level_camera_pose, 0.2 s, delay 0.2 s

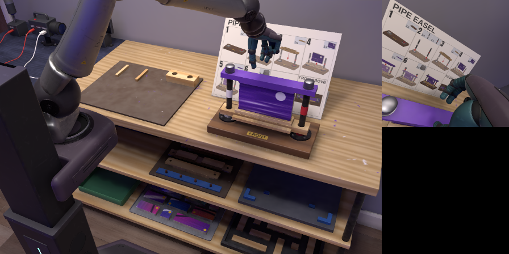R 183 577 1022, 0 100 -1, 68 1 73, 40, tips 15 19 124, 24 75 125, 6 75 126, -10 40 66, -21 39 59. Base. Camera 847, -3 63 78, 100 4 0
R546644506500600499568501573040t500500500i500500500m500500500r500500500l500500500 B500500500

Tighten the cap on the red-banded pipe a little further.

R572644493500600500538500592040i500501500r500500499
